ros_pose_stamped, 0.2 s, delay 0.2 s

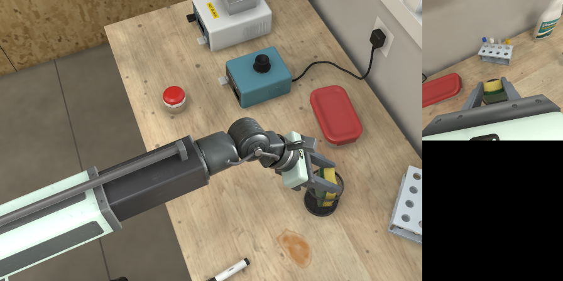R 32 -850 136, -22 -67 -71, -95 31 1, 47. Camera -337 -502 1077, 51 -12 -85, -35 -94 -7
pose: {position: {x: 0.0321, y: -0.8498, z: 0.1360}, orientation: {x: 0.547, y: -0.745, z: 0.220, w: 0.312}}
gripper: {position: 0.0470}

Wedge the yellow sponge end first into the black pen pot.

pose: {position: {x: 0.0320, y: -0.8497, z: 0.1197}, orientation: {x: 0.545, y: -0.743, z: 0.225, w: 0.319}}
gripper: {position: 0.0460}
